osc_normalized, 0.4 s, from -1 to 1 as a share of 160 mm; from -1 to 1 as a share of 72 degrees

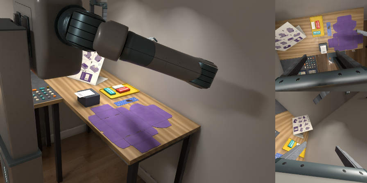R 616 108 433, 44 88 -18, 68 -19 71, 128. L 490 383 519, 0 0 -100, 0 -100 0, 128. Base. Camera -283 -891 766, 62 67 -42, 76 -64 10

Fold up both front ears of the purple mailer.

[-0.233, -0.448, -0.767, 0.004, 0.506, -0.312, -1.00, 0.000, 0.000, 0.000, 0.000, 0.000, 0.000, -1.00, 0.000, 0.000, 0.000]
